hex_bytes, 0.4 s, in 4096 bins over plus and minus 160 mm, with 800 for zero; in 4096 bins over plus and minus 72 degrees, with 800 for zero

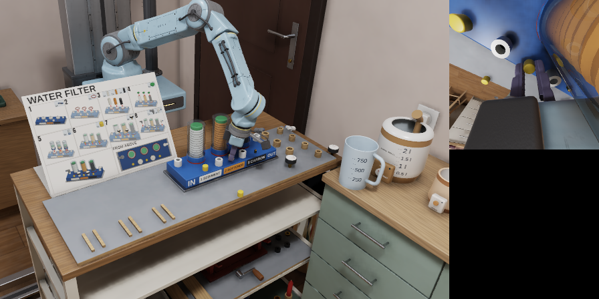R 59 709 1161, -19 98 3, 15 0 99, 16. Base. Camera 1584, 3 51 86, 100 -5 0

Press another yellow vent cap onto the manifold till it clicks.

7E880086A800800800FFF800800800
